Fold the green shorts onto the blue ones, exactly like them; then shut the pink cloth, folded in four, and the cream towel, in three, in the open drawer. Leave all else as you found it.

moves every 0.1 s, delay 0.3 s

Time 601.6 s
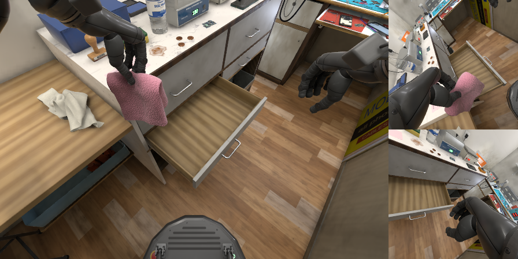C556 R564563310500600500491500600028t514526625i521568625m504568625r488569622l472571609e634531246 L468557321492599490439487421002t522462624i521442626m505447625r488452622l473450610e393546287 E500548

L514518513503485499500
L514518513503484499500
L513519512503484498500
L511519512503485498500
L509519511503485499500
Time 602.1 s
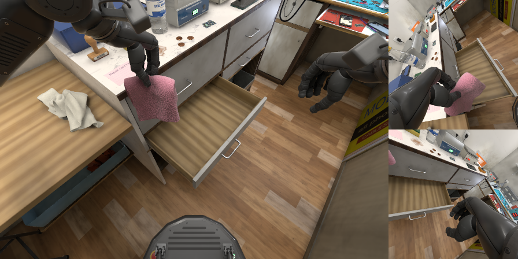C556 R564563310500600500491500600028t514526625i521568625m504568625r488569622l472571609e634531246 L475564328495600492458491410003t521462624i521442626m505447626r488452622l473450610e398549291 E500548

L508519510503484499500
L506520508503484499500
L504521507503484499500
L502521505504485500500
L502521505505484501500
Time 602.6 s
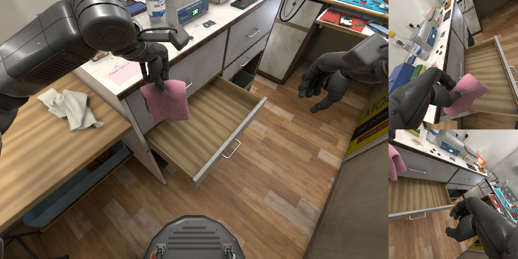C556 R564563309500600500491500600028t514526625i521568625m504568625r488569622l472571609e634531246 L480575334499600496485496401003t520462624i522442626m505446626r488452622l473450610e404553294 E500548

L502522505505484501500
L501523505505484501500
L501523505505484501500e511509504
L500523505505484501500
L500523505506484501500
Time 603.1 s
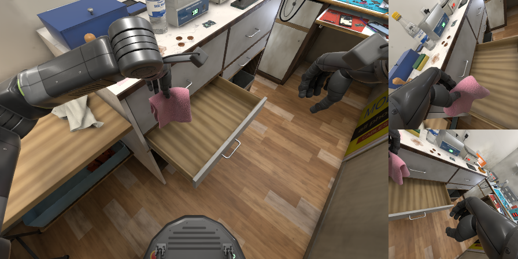C556 R564563309500600500491500600028t514526625i521568625m504568625r488569622l472571609e634531246 L481585337498600502508502400003t520462624i522442626m505446626r488452622l473450610e409559296 E500548

L499525504506484501500
L499526504505484502500
L498525504505484502500
L498526503505484501500
L498526502505485501500m500515492
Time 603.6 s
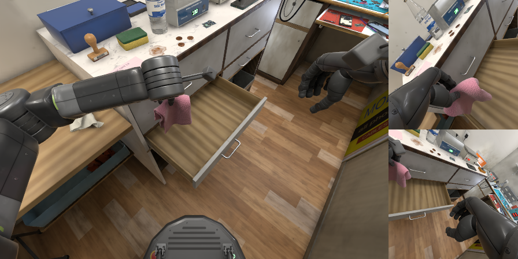C556 R564563309500600500491500600028t514526625i521568625m504568625r488569622l472571609e634531246 L481598340494599510536512407003t519461624i522442626m505445626r488452622l473450610e415565297 E500548

L498527502505486502500e515514500
L498527502505487503500e515513500
L497527502505488503500e514513500
L497529502505489503500e514513500
L497529502505490504500e514509501
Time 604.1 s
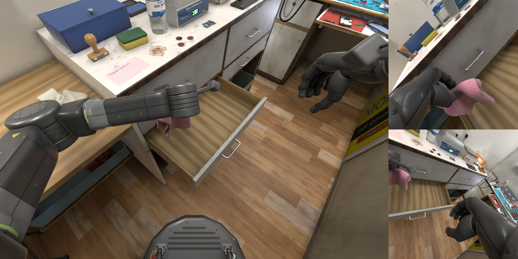C556 R564563310500600501491499600028t514526625i521568625m504568625r488569622l472571609e634531246 L480610342489598516554520418004t520462624i522442627m509445626r488452622l473450610e422572297 E500548

L497529502505490504500e515506501
L497527501504491503500e514505501
L497522500503492502500e512505500
L498515500502495501500e509504500
L499509499502496501500
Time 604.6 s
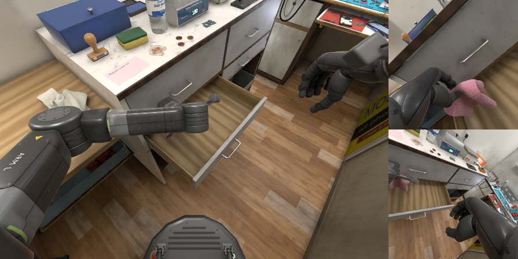C556 R564563309500600501491499600028t514526625i521568625m504568625r488569622l472571609e634530246 L479624343480596521566529430004t519461624i522442627m509444627r488452622l473450610e428577297 E500548

L499504500
hold
hold
hold
hold
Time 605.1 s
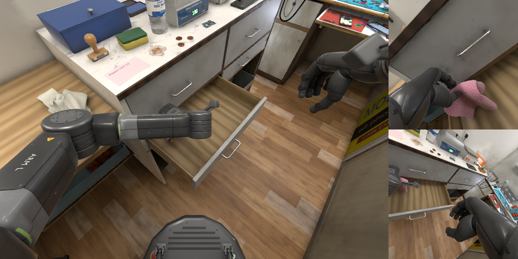C556 R564563309500600500491500600028t514526625i521568625m504568625r488569622l472571609e634531246 L478629343478595522569531435004t519461624i522442627m509444627r488452622l473450610e431578297 E500548

hold
hold
hold
hold
hold
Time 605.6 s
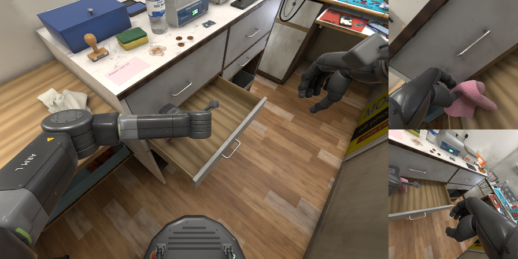C556 R564563309500600500491500600028t514526625i521568625m504568625r488569622l472571609e634531246 L478629343478595522569531435004t519461624i522442627m509444627r488452622l473450610e431578297 E500548

hold
hold
hold
hold
L498499500500500500500
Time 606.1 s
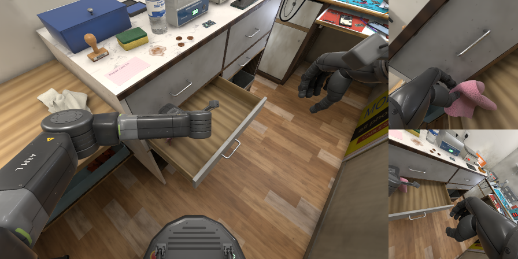C556 R564563309500600500491500600028t514526625i521568625m504568625r488569622l472571609e634531246 L478629343478595522569531435004t519461624i522442627m509444627r488452622l473450610e431578297 E500548

L496499502
L492499505
L489499508499499500500
L488500509499499499500
L490501508499499499500
L494504505
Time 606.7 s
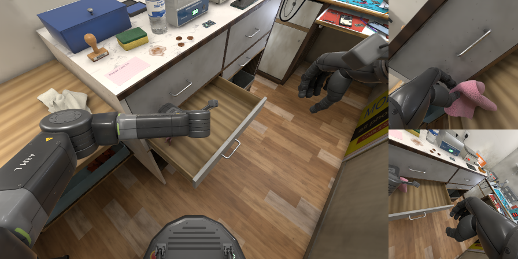C556 R564563309500600500491500600028t514526625i521568625m504568625r488569622l472571609e634531246 L476629344478595521569531435004t519461624i522442627m509444627r488452622l473450610e429578297 E500548

L497507501500499500500
L501512497500499500500
L503516496
L505516495500499499500
L506514494
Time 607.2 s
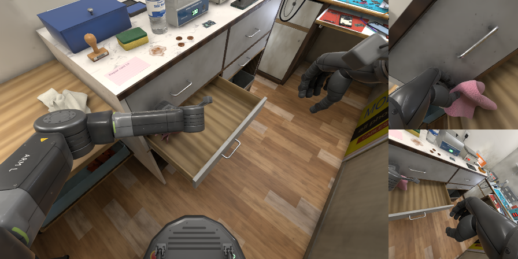C556 R564563309500600500491500600028t514526625i521568625m504568625r488569622l472571609e634531246 L473631347478596519570529435004t519461624i522442627m509444627r488452622l473450610e428579296 E500548

L507511492e508505499
L508509490500499500500
L510507489
L512506488499500499500
L512507489
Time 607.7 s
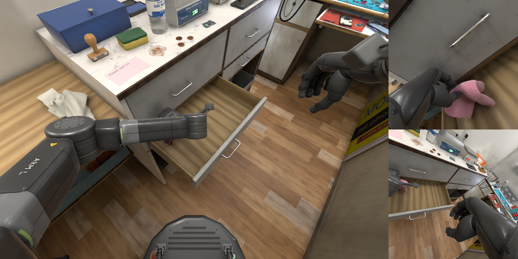C556 R564563309500600500491500600028t514526625i521568625m504568625r488569622l472571609e634531246 L476638345479596519571529436004t519461624i522442627m509444627r488452622l473450610e432582295 E500548

L512507489
L511508489
L510507490500499499500
L509508490499499499500
L510508490499500499500
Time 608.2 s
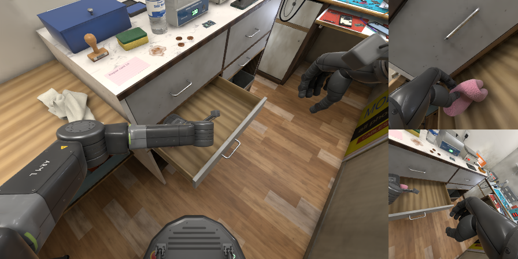C556 R564563310500600500491500600028t514526625i521568625m504568625r488569622l472571609e634531246 L482642340479596518571527435004t519461624i522442627m509444627r488452622l473450610e436586294 E500548

L510509490499500499500
L510509490
L509509490499500499500
L508509491499500499500
L508510492499500498500e507504498
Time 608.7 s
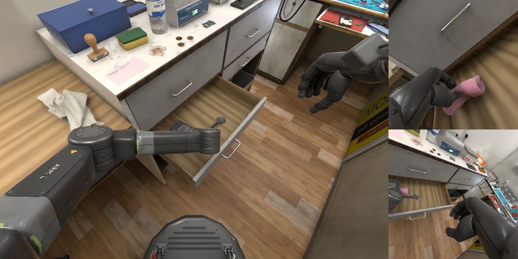C556 R564563310500600500491500600028t514526625i521568625m504568625r488569622l472571609e634531246 L487646335480597517572526436004t519461624i522442627m509444627r488452622l473450610e441589292 E500548

L508511492
L507511493
L507512493499500499500
L507512493
L506512493499500498500
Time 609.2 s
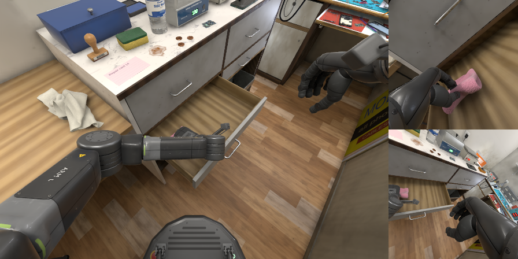C556 R564563309500600500491500600028t514526625i521568625m504568625r488569622l472571609e634530246 L491652331482597515572523435004t519462624i522442627m509444627r488452622l473450610e444592291 E500548

L505511494
L503509495
L502507496
L501504497499500499500
L501501499
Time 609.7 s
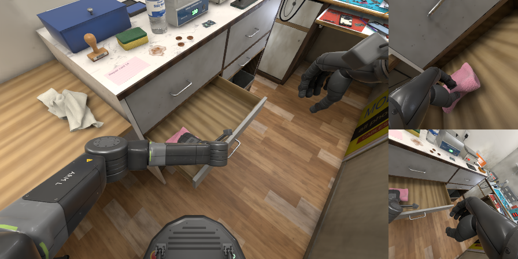C556 R564563309500600500491500600028t514526625i521568625m504568625r488569622l472571609e633530246 L494658329484598514573521435004t519462624i522442626m509444627r488452622l473450610e447595288 E500548

hold
hold
hold
hold
hold
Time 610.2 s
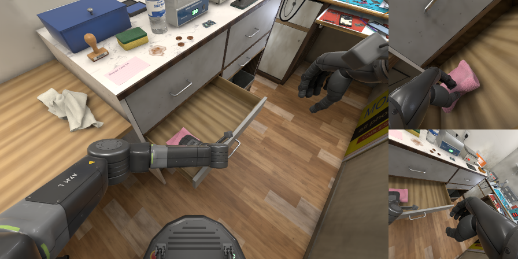C556 R564563310500600500491500600028t514526625i521568625m504568625r488569622l472571609e633530246 L495659328485598513573520435004t519462624i522442626m509444627r488452622l473450610e447596288 E500548

L499499500
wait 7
L498500500498500498500t501468483i497519491m496510494r499494501l498495501
L497502501496500495500t498495496i499498498m496495498r499486501l497483501
L496503502495500493500t497517500i500483500m497482499r500477500l499476500
L497503501494500493500t497523501i502483499m498485499r500475500l501481499
L498501501t497524501i501484499m499483499r501485499
L499500500498500498500t499511500i500494499m499493500l501494499
Lt500502500i500499500r500499499
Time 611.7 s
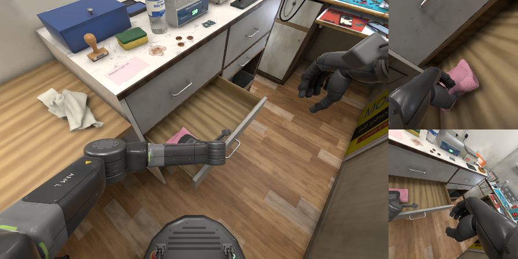C556 R564563310500600500491500600028t514526625i521568625m504568625r488569622l472571609e633530246 L494661328491599508574512434021t516469623i521432626m505433625r487434623l471430611e444596288 E500548

Lt501498500
hold
L499500499i500501500
hold
L499501500
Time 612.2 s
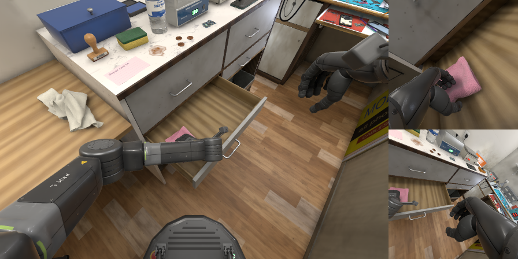C556 R564563309500600500491500600028t514526625i521568625m504568625r488569622l472571609e634530246 L494661329493600505574508433045t515483624i521423625m504423625r487423621l472421609e443596288 E500548

hold
hold
L499500499
Lm501500500
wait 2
L500496499
L500493499m500500501
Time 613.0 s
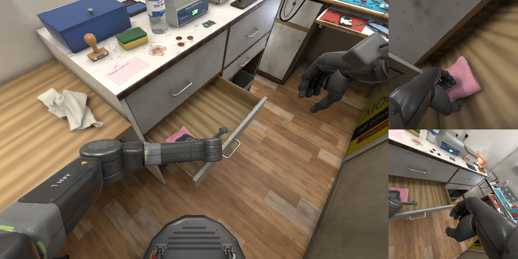C556 R564563310500600500491500600028t514526625i521568625m504568625r488569622l472571609e634530246 L494662329493600505574509433045t515483624i521424625m504424625r487423621l472421609e443596288 E500548

L500487499500501499500i500501501
L500482500500502499500
L500476499499503498500
L500473499499505499500i500500499m500500499
L500472498499507499500
L500472499499509499500e488486509
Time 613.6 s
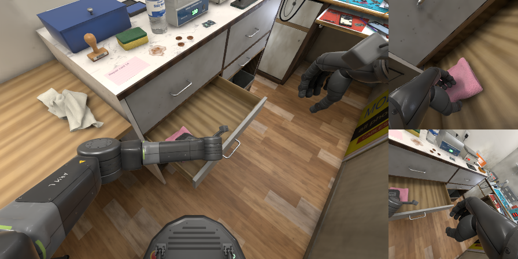C556 R564563309500600500491500600028t514526625i521568625m504568625r488569622l472571609e634530246 L495657329494600505573508432044t515483624i521424626m504424626r487423621l472421609e441594289 E500548

L500473498499509499500i500499500e487485509
L499475499499509499500
L499479498499508499500
L498483499499507499500
L499488498499505499500
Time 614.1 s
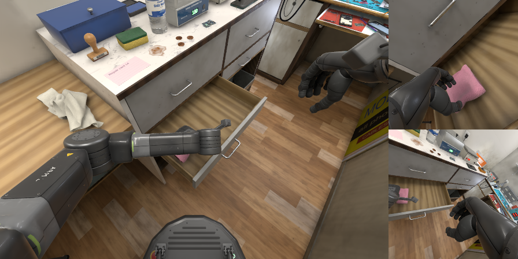C556 R564563309500600500491500600028t514526625i521568625m504568625r488569622l472571609e634530246 L495644328497600504564505424044t515483624i521424625m504424625r487423621l472421609e435588293 E500548

L499492499499504499500
hold
hold
hold
L499494499500501500500
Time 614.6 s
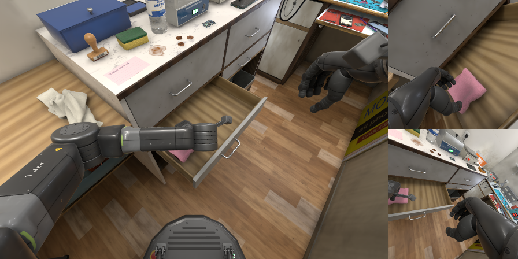C556 R564563309500600500491500600028t514526625i521568625m504568625r488569622l472571609e634530246 L495638328498600503556503418045t515483624i521424625m504424625r487423621l472421609e432585294 E500548

L499488499500503500500
L499478499500505500500
L498470499500508500500e491483507
L495460499499511500500e486477508
L493454498499513500500e481473508
